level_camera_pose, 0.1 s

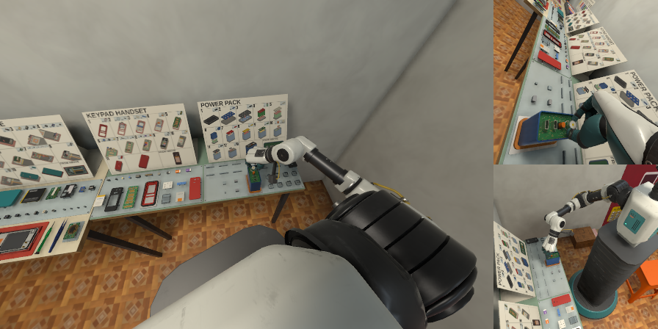R 29 599 408, -3 98 21, -93 -10 34, 5, tips 15 32 125, 15 60 126, 7 44 65, -10 42 58, -22 41 52. Base. Head -29 54. Camera 1506, 0 82 58, 100 0 0
R507650352497598521407490534005t500500500i500500500m500500500r500500500l500500500 B500500500 E500500

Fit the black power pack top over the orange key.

R507651352497598521407490535000t501511497i502490497l501499500 E501500
